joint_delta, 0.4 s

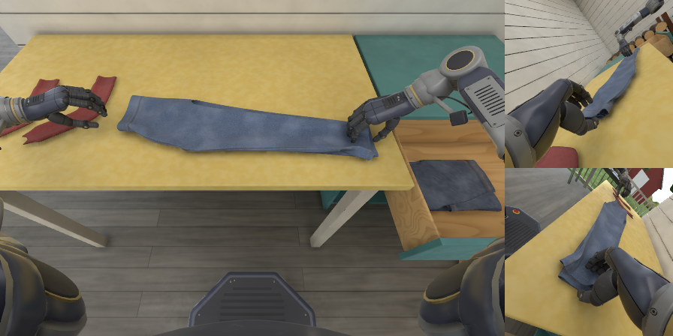R joints 57 76 -80 60 112 -89 -88, 509 -311 817, 0 5 -100, 0 100 5, 48, tips 15 15 124, 21 78 126, 4 78 125, -13 79 122, -28 81 109. L joints 58 69 -57 25 128 -101 -99, 539 413 862, 26 -59 -77, -31 70 -64, 32, tips 15 -24 124, 21 -71 125, 4 -71 125, -12 -71 121, -28 -73 109. Torso joints 467. Base. Head 0 58. Camera 101 1 1313, 53 0 -85, 0 -100 0

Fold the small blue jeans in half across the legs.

R500498497505494505504465t502530493i499483497m500492498r500493500l500493500 L500500500501500500501501t500500500i500500500m500500500r500500500l500500500 B500500500 E499500
